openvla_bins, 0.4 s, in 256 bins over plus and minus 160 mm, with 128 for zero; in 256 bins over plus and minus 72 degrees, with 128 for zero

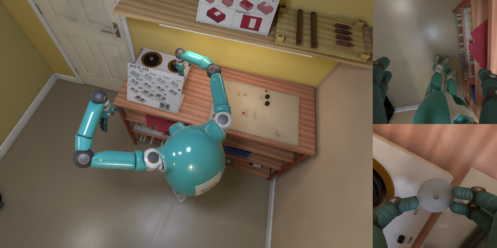R -49 -376 1690, -3 47 88, 22 86 -46, 42, tips 0 -30 129, 12 30 132, -12 28 131. L -432 -22 1261, -3 46 89, 51 -75 41, 126, tips 0 75 145, 12 -74 147, -12 -74 147. Base. Camera 2313, 3 -46 -89

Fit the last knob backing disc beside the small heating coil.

128 128 128 128 128 128 55 128 128 128 128 128 128 128 128 128 128 128 128 128 128 128 255 128 128 128 128 128 128 128 128 128 164 161 128
